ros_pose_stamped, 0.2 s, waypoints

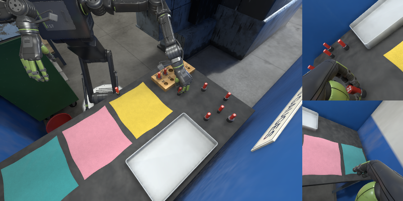R 424 45 273, 0 0 -100, 100 0 0, 96, tips 15 -12 123, 21 106 124, 4 106 125, -13 107 122, -28 104 102. L 412 651 46, 1 0 -100, -81 -59 0, 9, tips 16 -32 124, 24 -55 125, 7 -56 126, -9 -40 59, -21 -40 54. Base. Camera 916 457 705, -56 3 -83, 7 100 -1
right_pose: {position: {x: 0.4242, y: 0.0453, z: 0.2731}, orientation: {x: -0.707, y: -0.707, z: 0.001, w: 0.000}}
right_gripper: {position: 0.0960}
right_thumb: {thumb_x: 0.0149, thumb_y: -0.0120, thumb_z: 0.1231}
right_index: {index_x: 0.0211, index_y: 0.1056, index_z: 0.1242}
right_middle: {middle_x: 0.0039, middle_y: 0.1063, middle_z: 0.1253}
right_ring: {ring_x: -0.0126, ring_y: 0.1067, ring_z: 0.1216}
right_little: {little_x: -0.0281, little_y: 0.1044, little_z: 0.1022}
left_pose: {position: {x: 0.4119, y: 0.6514, z: 0.0457}, orientation: {x: 0.892, y: -0.453, z: 0.004, w: 0.001}}
left_gripper: {position: 0.0085}
left_thumb: {thumb_x: 0.0158, thumb_y: -0.0317, thumb_z: 0.1242}
left_index: {index_x: 0.0235, index_y: -0.0545, index_z: 0.1247}
left_middle: {middle_x: 0.0066, middle_y: -0.0559, middle_z: 0.1258}
left_ring: {ring_x: -0.0094, ring_y: -0.0401, ring_z: 0.0593}
left_little: {little_x: -0.0211, little_y: -0.0397, little_z: 0.0542}
base: {forward: 0.0000, left: 0.0000, turn_left: 0.000}

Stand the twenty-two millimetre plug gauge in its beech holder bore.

right_pose: {position: {x: 0.4240, y: 0.0452, z: 0.2732}, orientation: {x: -0.707, y: -0.707, z: 0.002, w: 0.000}}
left_pose: {position: {x: 0.4119, y: 0.6518, z: 0.0519}, orientation: {x: 0.892, y: -0.453, z: 0.004, w: 0.001}}
left_gripper: {position: 0.0000}
left_thumb: {thumb_x: 0.0168, thumb_y: -0.0478, thumb_z: 0.1192}
left_index: {index_x: 0.0220, index_y: -0.0483, index_z: 0.1221}
left_middle: {middle_x: 0.0055, middle_y: -0.0475, middle_z: 0.1220}
left_ring: {ring_x: -0.0104, ring_y: -0.0411, ring_z: 0.0573}
left_little: {little_x: -0.0211, little_y: -0.0407, little_z: 0.0522}
